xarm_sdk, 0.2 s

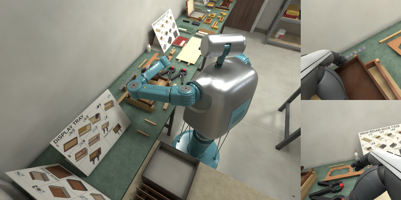R 409 -314 210, 7 83 -55, 99 2 16, 96, tips 15 -12 123, 21 106 124, 4 106 125. L 516 155 130, 11 -18 -98, -83 -56 1, 96, tips 16 26 115, 21 -115 118, 5 -115 121. Base. Camera -281 761 1011, 52 -39 -76, -59 -80 1
right.set_servo_cartesian([409.4, -314.0, 209.9, 164.0, -55.2, 104.7])
right.set_gripper_position(850)
right.move_thumb(15.1, -12.1, 123.1)
right.move_index(21.2, 105.7, 124.2)
right.move_middle(4.1, 106.4, 125.3)
left.set_servo_cartesian([515.6, 155.0, 130.2, 179.6, -12.0, -55.7])
left.set_gripper_position(850)
left.move_thumb(15.9, 25.9, 115.5)
left.move_index(21.3, -115.3, 118.3)
left.move_middle(4.5, -114.8, 120.7)
base.move(0.0, 0.0, 0.0)

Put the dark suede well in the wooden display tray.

right.set_servo_cartesian([409.6, -314.3, 209.8, 163.9, -55.2, 104.7])
right.move_thumb(15.0, -12.0, 123.1)
right.move_index(21.2, 105.6, 124.3)
right.move_middle(4.0, 106.3, 125.3)
left.set_servo_cartesian([507.7, 135.7, 120.2, 180.4, -12.8, -60.9])
left.move_thumb(14.1, 23.6, 116.2)
left.move_index(20.5, -100.7, 123.2)
left.move_middle(4.7, -105.0, 122.6)
base.move(-0.1, 0.0, 0.0)
